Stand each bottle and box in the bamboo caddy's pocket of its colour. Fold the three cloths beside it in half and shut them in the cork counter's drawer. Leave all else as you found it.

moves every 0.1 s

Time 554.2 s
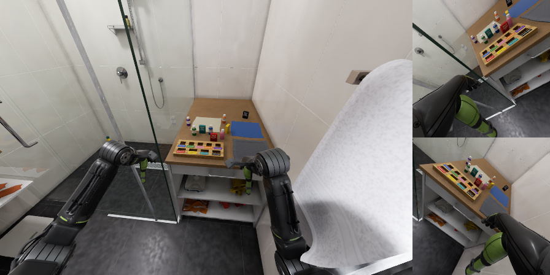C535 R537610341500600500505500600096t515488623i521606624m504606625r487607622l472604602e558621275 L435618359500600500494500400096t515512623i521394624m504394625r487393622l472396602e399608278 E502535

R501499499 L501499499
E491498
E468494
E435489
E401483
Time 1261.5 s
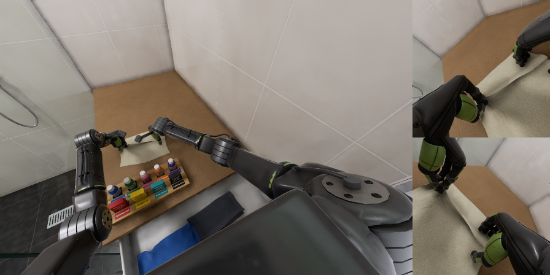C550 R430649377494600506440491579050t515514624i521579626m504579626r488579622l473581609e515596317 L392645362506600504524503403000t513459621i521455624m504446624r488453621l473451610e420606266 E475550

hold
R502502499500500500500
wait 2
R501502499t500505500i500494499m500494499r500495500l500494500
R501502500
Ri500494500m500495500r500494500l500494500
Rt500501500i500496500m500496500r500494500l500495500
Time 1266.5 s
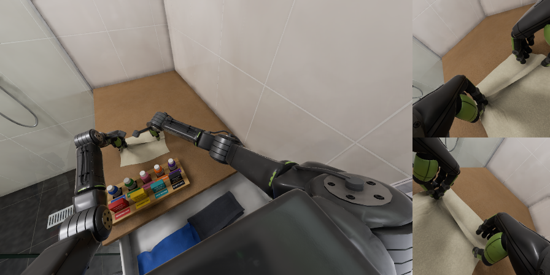C550 R430643378494600505440493579037t514519624i523571627m504571626r487572623l471574611e514594318 L392645362506600504524503403000t513459621i521455624m504446624r488453621l473451610e420606266 E475550

R502493498498500499500i498515498m500513499r501510499l501509499
R502495497r500506499l502506498
R502497495i499502499
R503499495t501500500
R502499496t501501500l500501500
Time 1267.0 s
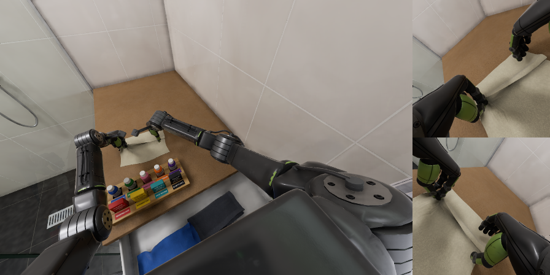C550 R430642377495600503440495579053t515513624i521581625m504580625r488581621l473583609e515594319 L392645362506600504524503403000t513459621i521455624m504446624r488453621l473451610e420606266 E475550

R502499497
hold
hold
R501499499
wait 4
R501502499
R501506498
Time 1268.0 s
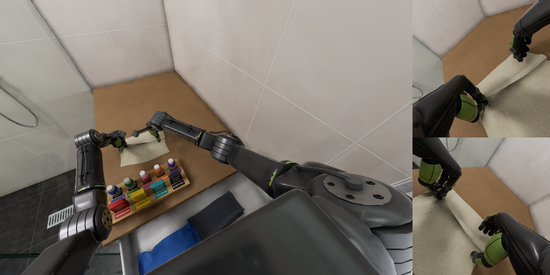C550 R430643376495600503440495579052t515513624i521581625m504580625r488581621l473583609e515594318 L392645362506600504524503403000t513459621i521455624m504446624r488453621l473451610e420606266 E475550

R501509498
R501511499
R501509499
R501506498
R501502499500500500500
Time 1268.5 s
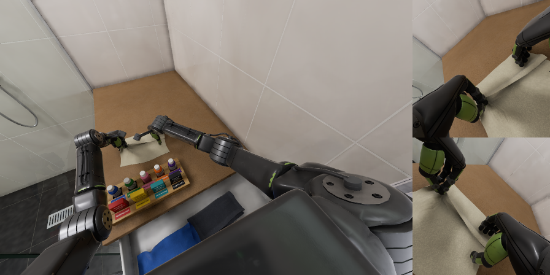C550 R430648376495600503439495579052t515513624i521581625m504580625r488581621l473583609e515595317 L392645362506600504524503403000t513459621i521455624m504446624r488453621l473451610e420606266 E475550

hold
hold
hold
R501499499
R501500499
R501502499
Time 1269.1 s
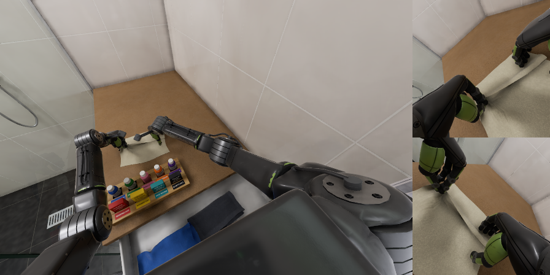C550 R430649376495600503439495579052t515513624i521581625m504580625r488581621l473583609e514595317 L392645362506600504524503403000t513459621i521455624m504446624r488453621l473451610e420606266 E475550

R501503499
R501504499
R502505499
R502505499
hold
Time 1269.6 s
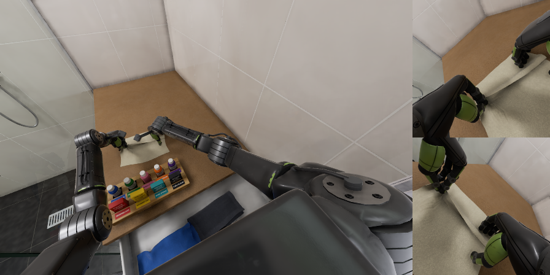C550 R430649377495600503439495579052t514513624i521581625m504580625r488581621l473583609e513595317 L392645362506600504524503403000t513459621i521455624m504446624r488453621l473451610e420606267 E475550

Rt501500501
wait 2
Rt502501501
Rt502501500
hold
Rt502501500
Rt501506500i500494500m500495500r500494500l500494500
Rt501511500i500489500r500489500l500490500
Ri500495500m500495500r500495500l500495500
